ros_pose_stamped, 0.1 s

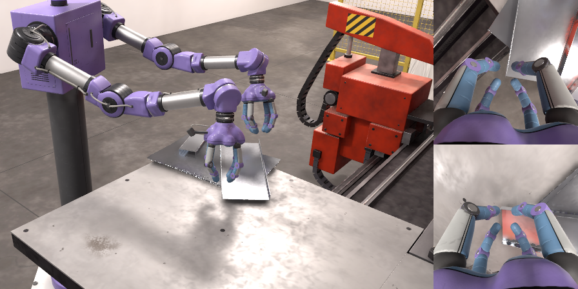R 795 -337 86, 8 -25 -97, 48 86 -18, 42, tips 0 -31 179, 31 0 179, 0 31 179, -31 0 179. L 838 64 89, 20 -31 -93, -35 -91 23, 42, tips 0 31 179, 31 0 179, 0 -31 179, -31 0 179. Camera 1133 -1671 898, -23 86 -45, 96 28 4
right_pose: {position: {x: 0.7945, y: -0.3366, z: 0.0858}, orientation: {x: 0.240, y: 0.962, z: -0.112, w: 0.068}}
right_gripper: {position: 0.0419}
right_thumb: {thumb_x: 0.0000, thumb_y: -0.0308, thumb_z: 0.1789}
right_index: {index_x: 0.0307, index_y: 0.0000, index_z: 0.1787}
right_middle: {middle_x: 0.0000, middle_y: 0.0307, middle_z: 0.1788}
right_ring: {ring_x: -0.0307, ring_y: 0.0000, ring_z: 0.1788}
left_pose: {position: {x: 0.8377, y: 0.0638, z: 0.0890}, orientation: {x: 0.969, y: -0.162, z: 0.129, w: 0.138}}
left_gripper: {position: 0.0416}
left_thumb: {thumb_x: 0.0000, thumb_y: 0.0307, thumb_z: 0.1788}
left_index: {index_x: 0.0306, index_y: 0.0000, index_z: 0.1787}
left_middle: {middle_x: 0.0000, middle_y: -0.0305, middle_z: 0.1787}
left_ring: {ring_x: -0.0305, ring_y: 0.0000, ring_z: 0.1787}

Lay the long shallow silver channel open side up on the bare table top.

right_pose: {position: {x: 0.7946, y: -0.3365, z: 0.0847}, orientation: {x: 0.240, y: 0.962, z: -0.111, w: 0.068}}
right_gripper: {position: 0.0350}
right_thumb: {thumb_x: 0.0000, thumb_y: -0.0258, thumb_z: 0.1789}
right_index: {index_x: 0.0257, index_y: 0.0000, index_z: 0.1787}
right_middle: {middle_x: 0.0000, middle_y: 0.0258, middle_z: 0.1788}
right_ring: {ring_x: -0.0257, ring_y: 0.0000, ring_z: 0.1788}
left_pose: {position: {x: 0.8377, y: 0.0639, z: 0.0878}, orientation: {x: 0.968, y: -0.162, z: 0.129, w: 0.138}}
left_gripper: {position: 0.0347}
left_thumb: {thumb_x: 0.0000, thumb_y: 0.0257, thumb_z: 0.1788}
left_index: {index_x: 0.0256, index_y: 0.0000, index_z: 0.1787}
left_middle: {middle_x: 0.0000, middle_y: -0.0255, middle_z: 0.1787}
left_ring: {ring_x: -0.0255, ring_y: 0.0000, ring_z: 0.1787}
